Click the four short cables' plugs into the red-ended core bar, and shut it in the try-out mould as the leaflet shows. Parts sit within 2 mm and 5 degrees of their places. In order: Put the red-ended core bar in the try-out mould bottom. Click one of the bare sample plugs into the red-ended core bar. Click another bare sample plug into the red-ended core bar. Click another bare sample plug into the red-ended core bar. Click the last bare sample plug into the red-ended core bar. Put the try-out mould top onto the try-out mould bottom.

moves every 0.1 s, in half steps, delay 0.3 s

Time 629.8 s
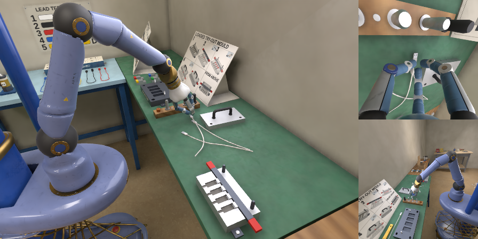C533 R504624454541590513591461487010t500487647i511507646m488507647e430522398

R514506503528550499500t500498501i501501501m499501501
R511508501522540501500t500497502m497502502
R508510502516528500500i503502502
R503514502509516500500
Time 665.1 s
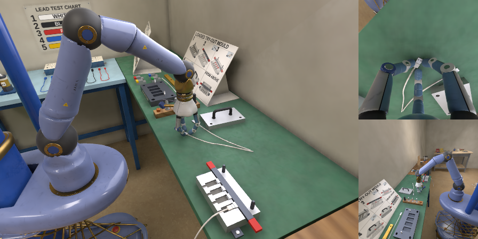C533 R499630425500600500565500576016t500485647i514508646m486508647e439525389

R500502500i496497500
Ri495497500
Ri495497500
Ri494496500
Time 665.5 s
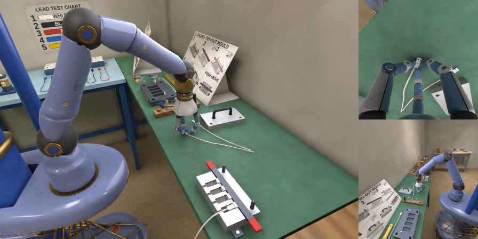C533 R499630425500600500565500576013t500484647i511507647m487508647e439525389

R501502498t500504498i495497497m504498498
Rt500507497i492495495m508496496
Rt500507497m508496496
Ri494495496
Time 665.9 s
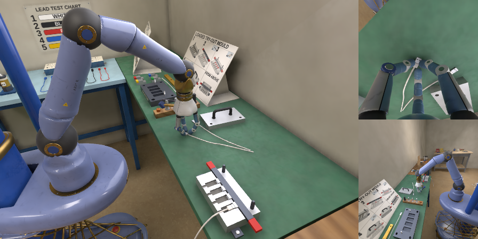C533 R499630425500600500565500576012t500484647i508505648m486508647e439525389

Rt500506498i495494496m503497499
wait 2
R498500499i494494496m505496497
Rt500506497i493494495m506496496
Rt500506497i492493494m507495496
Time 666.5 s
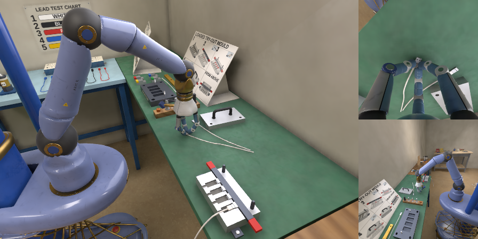C533 R499630425500600500565500576006t500486646i505505646m490506645e439525389

Rt500505497i491493494m508495495
Rt500506497i490492493m510494494
hold
R500498500t500508496i489491492m512493493
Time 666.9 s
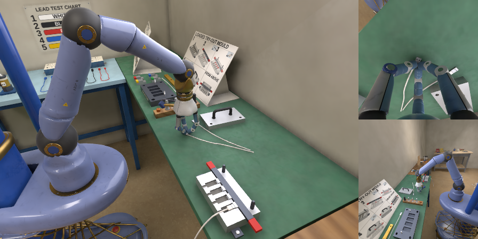C533 R499630425500600500565500576003t500489645i504505646m490506645e439524389

R500492500t500509496i488491491m513493492
R501484498t500510495i488490490m514493491
R499468497501500498500i489491491m513494492
R499448497502500497500t500510495
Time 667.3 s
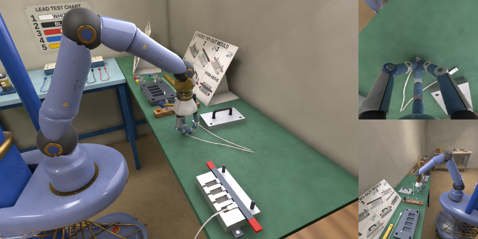C533 R499629425500600500565500576003t500488645i503504645m490505645e439524389

R498426495505502491500
R499410493508506486500i488491491m514493492
R500396488510510478500i489491491m513494492
R502388480513514473500t500511494i487490490m515493491
